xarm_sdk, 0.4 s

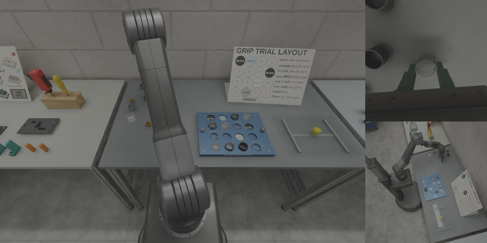R 646 117 29, 0 0 -100, 0 -100 0, 38. Base. Head 0 49. Camera -89 1 670, 66 0 -75, 0 -100 0
arm.set_servo_cartesian([646.0, 117.2, 29.0, 179.9, 0.0, 0.0])
arm.set_gripper_position(294)
base.move(0.0, 0.0, 0.0)
head.move(0.0, 48.8)

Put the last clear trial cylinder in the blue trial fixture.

arm.set_servo_cartesian([622.6, 60.0, 74.9, 179.9, -0.1, 0.0])
arm.set_gripper_position(264)
base.move(0.0, -0.1, 0.0)
head.move(-0.2, 48.7)
